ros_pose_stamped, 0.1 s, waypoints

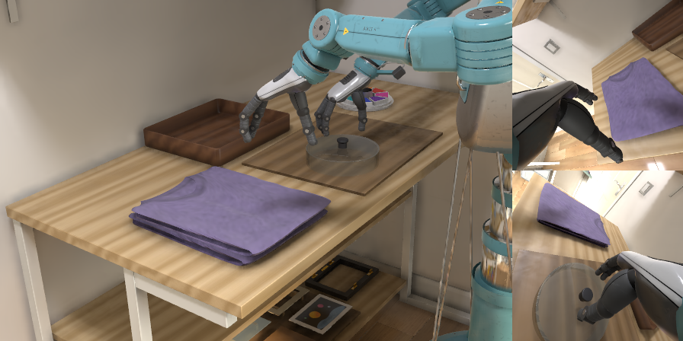R 410 -32 98, 0 0 -100, 85 53 0, 74, tips 15 2 125, 21 92 126, 4 91 126. L 430 390 234, 0 0 -100, -100 0 0, 96, tips 15 12 123, 21 -106 124, 4 -106 125. Base. Camera 55 1531 698, 32 -86 -40, -94 -33 -4
right_pose: {position: {x: 0.4102, y: -0.0323, z: 0.0978}, orientation: {x: -0.483, y: -0.876, z: 0.000, w: 0.000}}
right_gripper: {position: 0.0740}
right_thumb: {thumb_x: 0.0148, thumb_y: 0.0022, thumb_z: 0.1246}
right_index: {index_x: 0.0211, index_y: 0.0916, index_z: 0.1258}
right_middle: {middle_x: 0.0039, middle_y: 0.0908, middle_z: 0.1257}
left_pose: {position: {x: 0.4296, y: 0.3899, z: 0.2336}, orientation: {x: 0.707, y: -0.707, z: 0.000, w: 0.000}}
left_gripper: {position: 0.0960}
left_thumb: {thumb_x: 0.0152, thumb_y: 0.0120, thumb_z: 0.1231}
left_index: {index_x: 0.0212, index_y: -0.1057, index_z: 0.1242}
left_middle: {middle_x: 0.0041, middle_y: -0.1062, middle_z: 0.1253}
base: {forward: 0.0000, left: 0.0000, turn_left: 0.000}

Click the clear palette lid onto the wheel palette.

right_pose: {position: {x: 0.4102, y: -0.0323, z: 0.0778}, orientation: {x: -0.483, y: -0.876, z: -0.003, w: -0.001}}
right_gripper: {position: 0.0535}
right_thumb: {thumb_x: 0.0148, thumb_y: 0.0132, thumb_z: 0.1246}
right_index: {index_x: 0.0211, index_y: 0.0816, index_z: 0.1258}
right_middle: {middle_x: 0.0039, middle_y: 0.0788, middle_z: 0.1257}
left_pose: {position: {x: 0.4293, y: 0.3905, z: 0.2337}, orientation: {x: 0.707, y: -0.707, z: 0.000, w: 0.000}}
base: {forward: 0.0001, left: 0.0002, turn_left: 0.000}
